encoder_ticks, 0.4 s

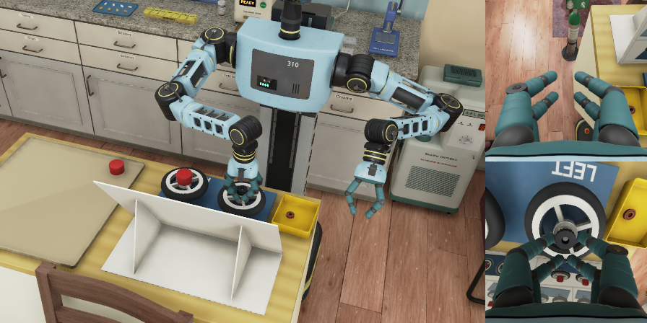R joints 76 12 -73 84 -106 102 148, 478 -1 104, 0 0 -100, -16 99 0, 30, tips 18 -23 131, 19 24 131, -19 9 127, -19 -11 127. L joints -17 74 19 136 54 -70 131, 469 333 141, 65 -1 -76, -1 -100 0, 24, tips 19 20 130, 19 -21 131, -19 -20 131, -19 20 131. Torso joints 689. Base. Camera 1494 293 1112, -73 -21 -64, -31 95 4
2909,2187,1223,3002,843,3214,3736,30,18,-23,131,19,24,131,-19,9,127,-19,-11,127,1852,2887,2261,3592,2660,1251,3542,24,19,20,130,19,-21,131,-19,-20,131,-19,20,131,689,0,0,2048

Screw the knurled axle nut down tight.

2942,2177,1175,3013,881,3185,3117,35,19,-25,131,19,26,131,-19,25,131,-19,-24,131,1852,2887,2260,3592,2660,1251,3543,24,19,20,130,19,-21,131,-19,-20,131,-19,21,131,689,0,0,2048
